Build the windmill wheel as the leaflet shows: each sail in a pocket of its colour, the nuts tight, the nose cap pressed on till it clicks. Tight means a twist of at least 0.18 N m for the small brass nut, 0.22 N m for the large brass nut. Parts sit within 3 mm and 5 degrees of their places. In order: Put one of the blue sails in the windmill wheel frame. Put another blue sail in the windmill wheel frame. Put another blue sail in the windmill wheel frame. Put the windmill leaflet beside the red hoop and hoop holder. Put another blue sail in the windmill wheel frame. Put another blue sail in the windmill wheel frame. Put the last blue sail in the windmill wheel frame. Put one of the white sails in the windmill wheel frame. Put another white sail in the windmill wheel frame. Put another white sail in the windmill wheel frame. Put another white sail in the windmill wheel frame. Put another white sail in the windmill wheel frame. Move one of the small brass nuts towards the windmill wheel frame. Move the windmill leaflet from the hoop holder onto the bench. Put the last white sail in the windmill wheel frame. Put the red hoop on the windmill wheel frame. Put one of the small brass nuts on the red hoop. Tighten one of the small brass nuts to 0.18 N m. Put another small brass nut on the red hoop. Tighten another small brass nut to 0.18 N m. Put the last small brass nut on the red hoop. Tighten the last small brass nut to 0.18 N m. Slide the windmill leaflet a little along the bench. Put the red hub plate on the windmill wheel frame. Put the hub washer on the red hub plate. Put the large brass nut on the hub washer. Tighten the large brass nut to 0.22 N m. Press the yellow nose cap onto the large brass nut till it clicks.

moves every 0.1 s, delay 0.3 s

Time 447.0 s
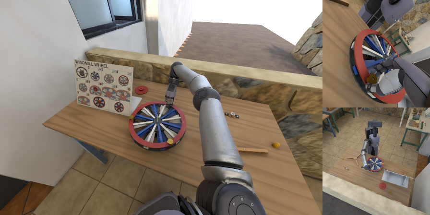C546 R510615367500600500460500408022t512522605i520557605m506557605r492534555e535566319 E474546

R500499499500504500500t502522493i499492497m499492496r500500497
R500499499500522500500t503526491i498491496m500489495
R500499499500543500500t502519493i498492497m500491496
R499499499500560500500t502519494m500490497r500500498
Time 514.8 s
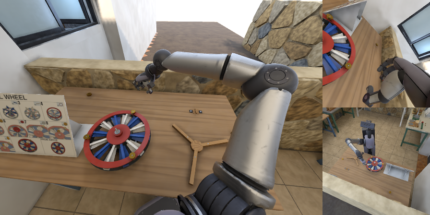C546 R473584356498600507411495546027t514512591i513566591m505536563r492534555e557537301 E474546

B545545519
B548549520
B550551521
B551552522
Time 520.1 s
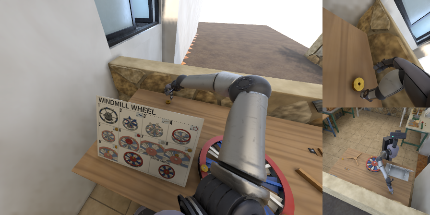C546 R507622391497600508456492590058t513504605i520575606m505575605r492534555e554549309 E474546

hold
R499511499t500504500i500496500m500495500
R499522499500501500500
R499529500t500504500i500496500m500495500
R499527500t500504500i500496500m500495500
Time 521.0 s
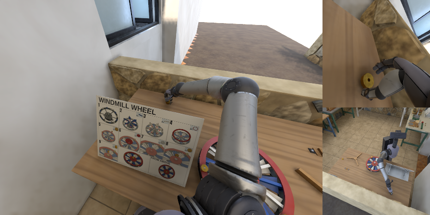C546 R507631392496600508457491590049t513508605i520570606m505569605r492534555e551551311 E474546

Rt500504500i500494500m500495500
Rt500504500i500494500m500495500
Rt500504500i500494500m500495500
Rt500505500i500494500m500494500
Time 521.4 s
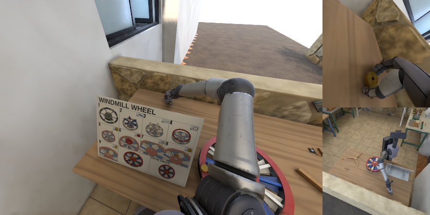C546 R507633392496600508457491590038t513512605i520564606m505563605r492534555e550552312 E474546

Rt500500499i500494500m500499500
Rt500507499i499497499m500497499
R500498499t501514497i499495498m500495497r500500498
R500496499t501520496i499493498m500492497
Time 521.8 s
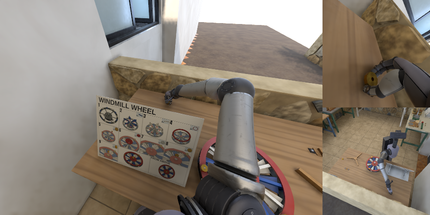C546 R507633392496600508457491590030t513515605i520557606m505557606r492534555e550552312 E474546

R499488499i499492498r500500497
R499475499i499490497m500492497
R498460498r500500498e516491490
R499446498t502518496r500500498e519489487
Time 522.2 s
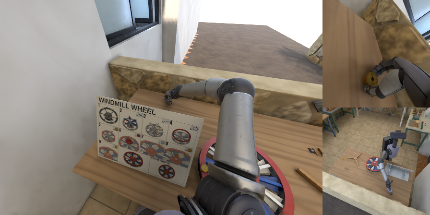C546 R508633392497600508457491590028t513516604i520557605m505557605r492534554e550552312 E474546

R499437498500499500500e518487486
R498431497r500500498
R497429496500498500500
R495428495500497500500r500500498
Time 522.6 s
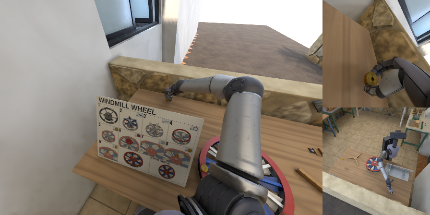C546 R507621392496600508457491590027t512517604i521557605m506557605r492534551e555548308 E474546

R494428494500496500500
R492428492500495500500
R489430488500492500500r500501499
R484432483500489500500e497489494
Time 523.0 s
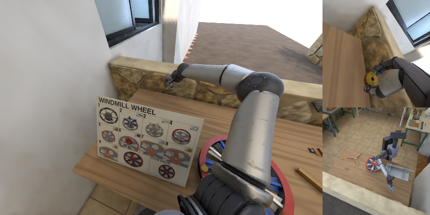C546 R507601391496600508456491589027t512517604i521556605m506557605r492534549e557543305 E474546

R479443477500485500500
R473459471500481500500
R469477468499478500500t503518496r500501499
R466489465499476500500
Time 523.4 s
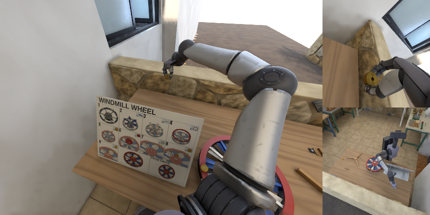C546 R503575387495600508447491584027t512517604i521556605m506557605r492535548e557538301 E474546

R466496465500475500500
R466498465500475500500
R467499466500476500500
R469499468500478500500
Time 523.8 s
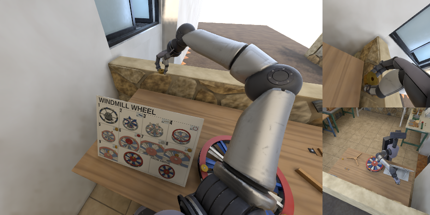C546 R493567377494600506428492569027t513516605i521557605m506556605r492536547e557537301 E474546

R476499475500483500500
R485499485
R494499493
hold
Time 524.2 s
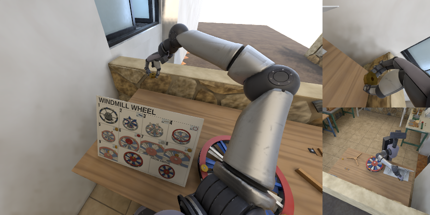C546 R482567366493600504412492547027t514516605i521557605m506556605r492536547e556538301 E474546

hold
hold
B498499498
B491495492
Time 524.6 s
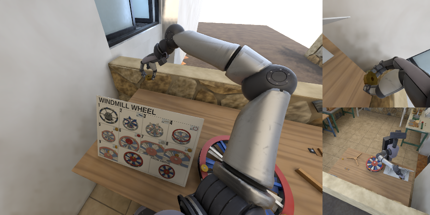C546 R480567364492600504410492542027t514516605i521557605m506556605r492536547e556538302 E474546

B481490482
R503498497500500501500 B471486473
B461482464
R501498497 B453478457
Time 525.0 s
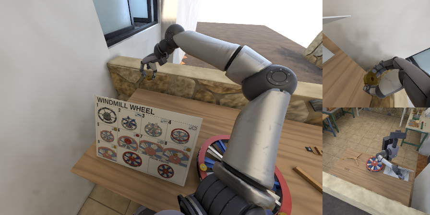C546 R480568363493600503410492542027t514516605i521557605m506556605r492536547e556538302 E474546

B446474450
B441472445
B438471442
B436471441
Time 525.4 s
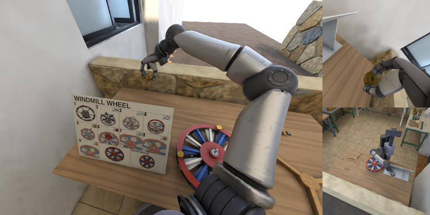C546 R480567363492600503410491542027t514516605i521557605m506556605r492536547e557538301 E474546

B436471441
Rt501519495m499493498 B438472442
B442474446
R498499499 B447476451
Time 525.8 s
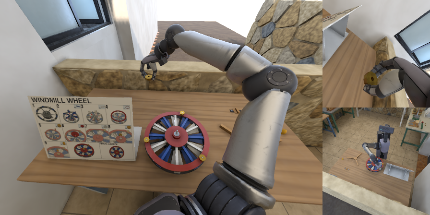C546 R480567363492600503410491542027t514516605i521557605m506556605r492536547e556538301 E474546

B454478457
B463482465
B473486474
R497500501500500499500 B483491483
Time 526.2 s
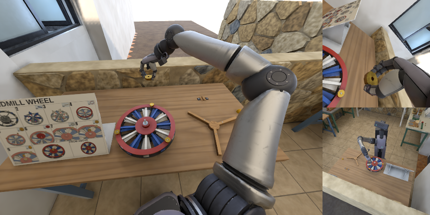C546 R480567364492600503410491542027t513517604i521557605m505557605r492536547e555538302 E474546

B492496493
hold
hold
hold
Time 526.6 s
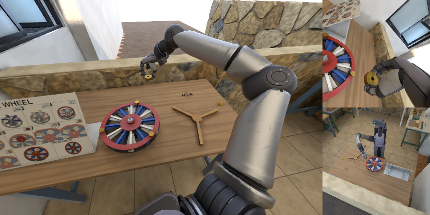C546 R480567363492600504410491542027t513517604i521557605m505557605r492536547e555538302 E474546

hold
hold
R499499499
hold
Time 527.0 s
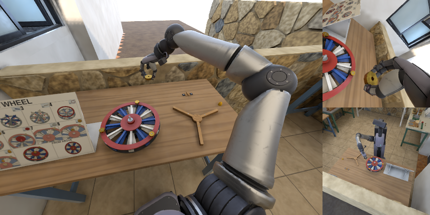C546 R480567363492600503410492542027t513517604i521557605m505557605r492536547e556538301 E474546

hold
hold
R494499483500494500500
R487499467500488500500
R479500452500482500500
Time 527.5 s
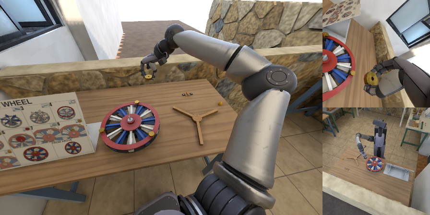C546 R480567364492600503410491542027t513517604i521557605m505557605r492536547e556538302 E474546

R475502447500479500500
R471506450500477500500
R470510456500476500500
R468517464500476500500
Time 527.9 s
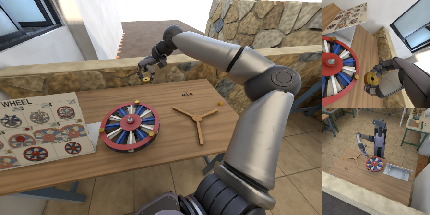C546 R476567354492600503405491530027t513517604i521557605m505557605r492536547e558538300 E474546

R467524472500476500500
R466537481500477500500
R468547489500478500500
R473556495500483500500
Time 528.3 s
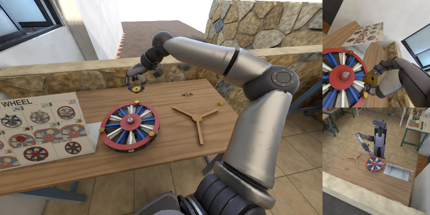C546 R467570341492600501401492507027t513517604i521557605m505557605r492536547e556538302 E474546

R481559498500488500500t501517496i498489497e484526520
R488555498500493501500
R494547498
R497530498500498500500
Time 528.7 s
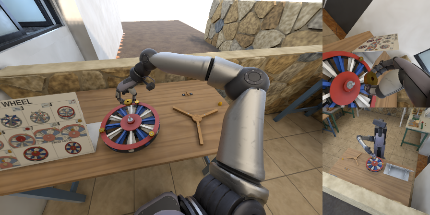C546 R457584336492600499402492482027t513517604i521557605m505557605r492536547e548543308 E474546

R499515499
hold
R500500499500500500500
hold
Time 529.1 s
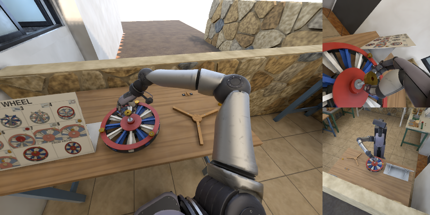C546 R454602336492600498403491475027t513517604i520557605m505556605r492536547e545550313 E474546

hold
R499502499500500499500
R499505499501500498500
R499508499
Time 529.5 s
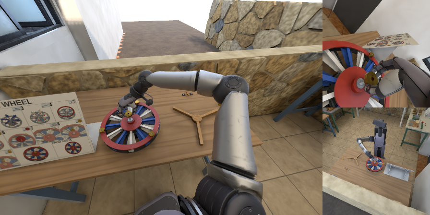C546 R454602336492600498403492475027t513517604i520557605m505556605r492536547e545550313 E474546

R500510499
R500511499
R500511499
R500510499
